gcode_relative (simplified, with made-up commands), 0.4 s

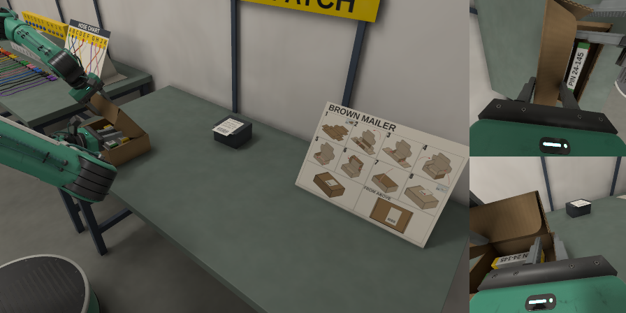R 556 -111 128, 99 -4 -15, -4 -100 -4, 25. L 585 7 181, 43 -3 -90, -90 4 -43, 51. Base. Camera 119 -1120 758, 58 56 -59, 68 -73 -1

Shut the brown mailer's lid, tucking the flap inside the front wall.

T1 G91 G1 X-42.2 Y-58.6 Z10.2 A-13.9 B1.2 C4.0 S34.1
T2 G91 G1 X-16.8 Y0.4 Z-13.7 A-0.4 B-2.9 C0.0 S46.9
